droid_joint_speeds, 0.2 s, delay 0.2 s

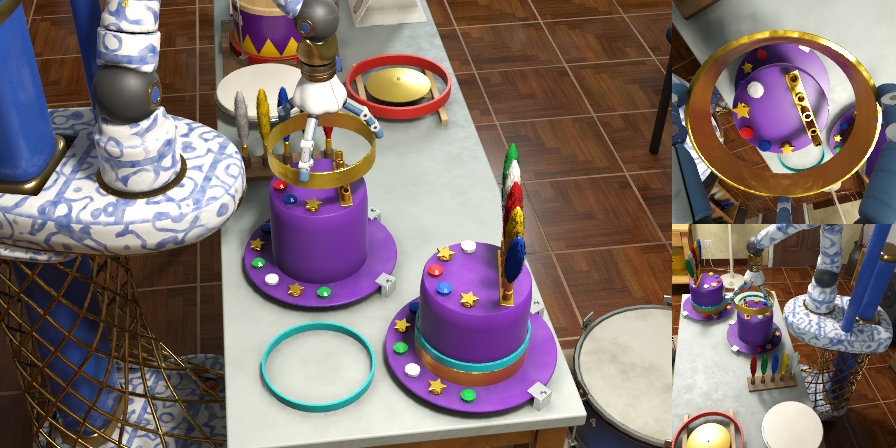R joints -82 22 -80 131 31 49 18, 373 70 257, 0 2 -100, 81 -59 -1, 142, tips 0 -103 132, 88 51 134, -88 51 134. Torso joints 586. Base. Camera 685 -1323 1260, -16 75 -64, 98 19 -2

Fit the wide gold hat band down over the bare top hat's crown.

[0.00, 0.00, 0.00, 0.01, 0.00, -0.01, -0.01, 0.00, 0.000, 0.000, 0.000, 0.000, 0.000, 0.000, 0.000, 0.000, 0.000, 0.000, 0.000, 0.000, 0.00]
